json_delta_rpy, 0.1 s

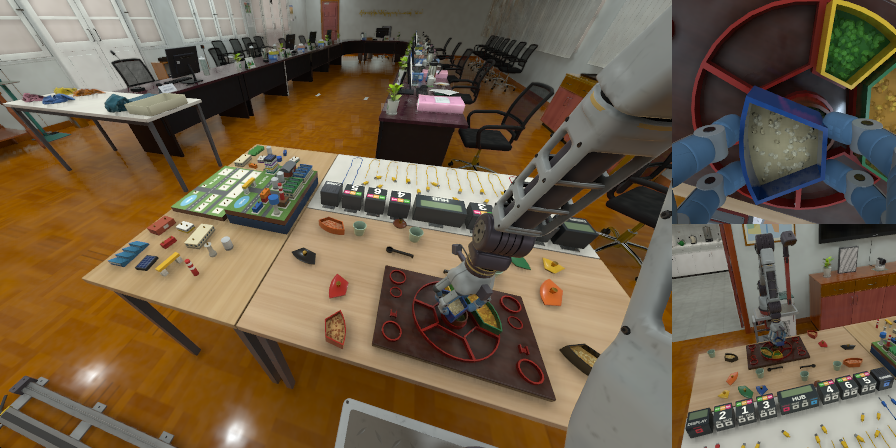R 627 -13 103, 0 -1 -100, 37 -93 1, 50, tips 18 -33 146, 18 33 146, -18 33 146, -18 -33 146. Base. Head 15 42. Camera 258 212 654, 71 19 -67, 26 -97 0

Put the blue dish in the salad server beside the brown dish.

{"arm": {"position": {"x": -4.5, "y": 16.6, "z": -2.2}, "rotation": {"roll": 0.2, "pitch": 0.1, "yaw": -2.7}, "grip": 0.29}}
